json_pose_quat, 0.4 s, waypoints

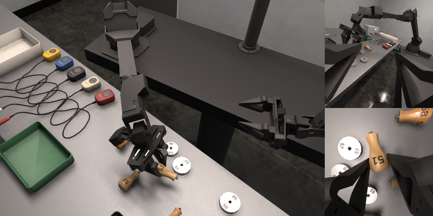R 496 -8 57, 6 40 -91, 98 13 12, 33. L 285 131 176, 35 -94 0, -94 -35 1, 66. Camera 796 194 756, -54 -35 -76, -53 85 -1
{"right": {"position": [0.496, -0.008, 0.057], "rotation": [0.109, -0.636, -0.744, -0.175], "gripper": 0.033}, "left": {"position": [0.285, 0.131, 0.176], "rotation": [0.406, 0.581, -0.401, 0.581], "gripper": 0.066}}

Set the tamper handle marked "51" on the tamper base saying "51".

{"right": {"position": [0.489, -0.018, 0.119], "rotation": [-0.086, -0.500, -0.842, -0.184], "gripper": 0.023}}
